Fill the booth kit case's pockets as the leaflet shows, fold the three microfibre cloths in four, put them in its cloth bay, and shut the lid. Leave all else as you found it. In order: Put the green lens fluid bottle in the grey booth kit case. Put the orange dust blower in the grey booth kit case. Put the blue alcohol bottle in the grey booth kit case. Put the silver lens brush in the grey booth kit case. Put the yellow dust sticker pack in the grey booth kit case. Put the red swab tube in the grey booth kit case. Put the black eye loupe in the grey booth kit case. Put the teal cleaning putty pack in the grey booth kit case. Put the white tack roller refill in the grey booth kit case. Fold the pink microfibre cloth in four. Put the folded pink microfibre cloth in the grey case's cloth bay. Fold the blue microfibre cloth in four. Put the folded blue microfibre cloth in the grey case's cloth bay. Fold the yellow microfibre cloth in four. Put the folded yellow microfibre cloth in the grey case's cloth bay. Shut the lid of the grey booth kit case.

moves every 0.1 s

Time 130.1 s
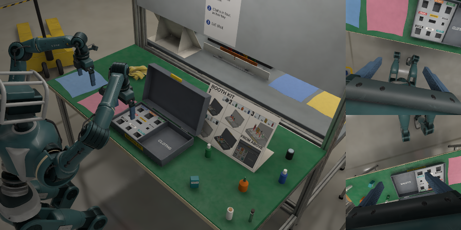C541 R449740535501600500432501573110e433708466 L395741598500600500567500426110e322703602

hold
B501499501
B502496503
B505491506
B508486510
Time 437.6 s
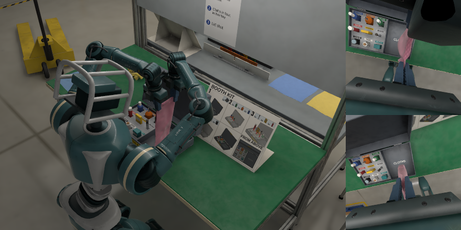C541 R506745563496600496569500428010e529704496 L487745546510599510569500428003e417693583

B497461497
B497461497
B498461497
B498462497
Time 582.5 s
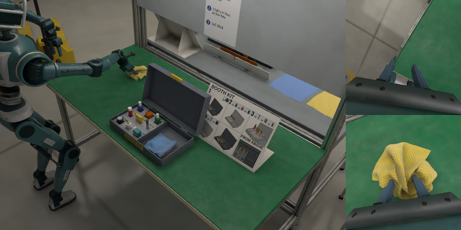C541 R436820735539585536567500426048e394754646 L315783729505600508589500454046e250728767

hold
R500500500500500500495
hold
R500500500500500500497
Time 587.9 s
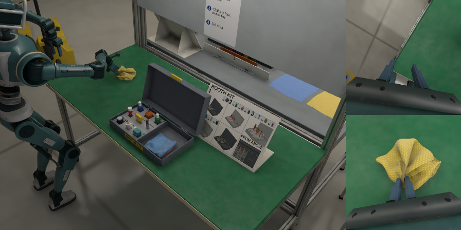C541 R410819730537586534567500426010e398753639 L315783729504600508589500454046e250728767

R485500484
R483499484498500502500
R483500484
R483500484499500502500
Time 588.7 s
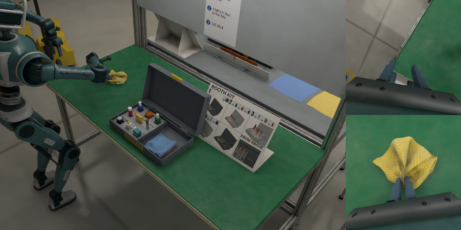C541 R396819716534589531567500426010e402754630 L315783729504600508589500454046e250728767

R484500482499500502500
R484501482498500502500e503499491
R485500481498500502500e503497492
R486500480
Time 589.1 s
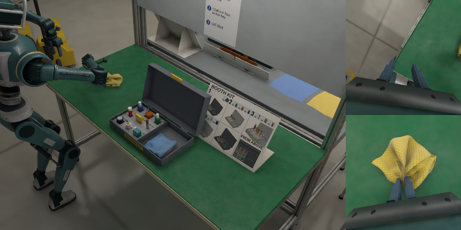C541 R390819708531590529567500426010e403754626 L315783729504600508589500454046e250728767

R486500479498500502500
R486500480498500502500
R487500480498500502500
R487501480498500502500
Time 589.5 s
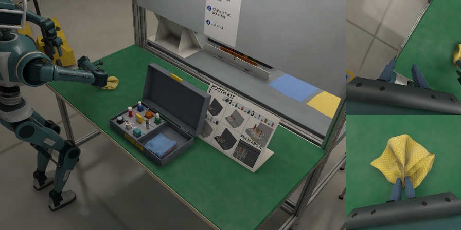C541 R384819699529592527567500426010e404754621 L315783729504600508589500454046e250728767

R488500480498500502500
R489500480
R491500480499500501500
R492501481498500502500
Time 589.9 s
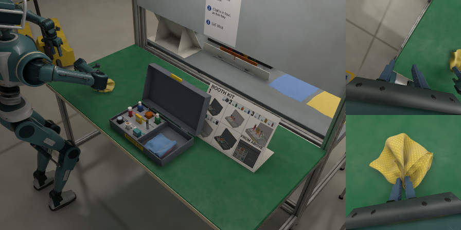C541 R380819692528593526567500426010e405754615 L315783729504600508589500454046e250728767

R494501481
R494501483499500501500e502497490
R495501485499500501500 Le499495500
R496500490
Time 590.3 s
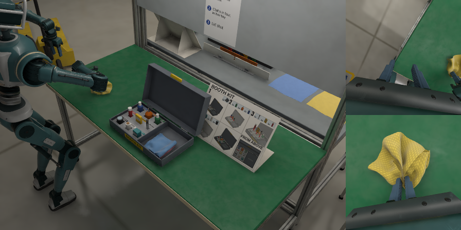C541 R377819684526594524568500426010e406754611 L315783729504600508589500454046e250727767

R498500493
hold
hold
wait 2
R500500500500500500510
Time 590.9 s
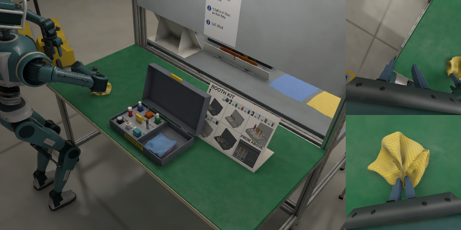C541 R377819682525594523567500426010e406754610 L315783729504600508589500454046e250726767

hold
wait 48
R500500500500500500508
hold
hold
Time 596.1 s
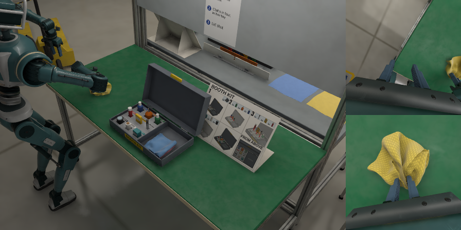C541 R377819682525594523567500426020e406754610 L315783729504600508589500454046e250726767

hold
hold
hold
R500500500500500500508
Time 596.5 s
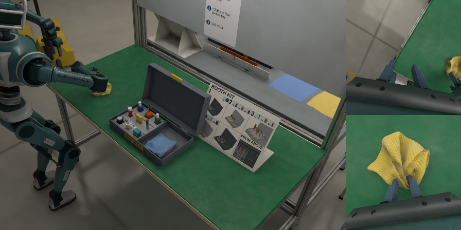C541 R377819682525594523567500426033e406754610 L315783729504600508589500454046e250726767

R500498500
R499495499 L501500500
R499489499 L504502499500501500500
R500484500 L508504497499502500500
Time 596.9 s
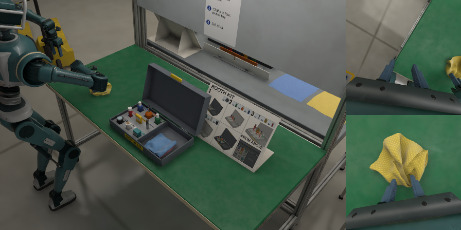C541 R376816682525594523567500426036e406753609 L316784729504600508588500453046e251726767

R503480501 L516507494499504501500
R506478501 L524509491498506501500
R512476501 L530512488498508501500
R518475503501500499500 L534514487498509502500
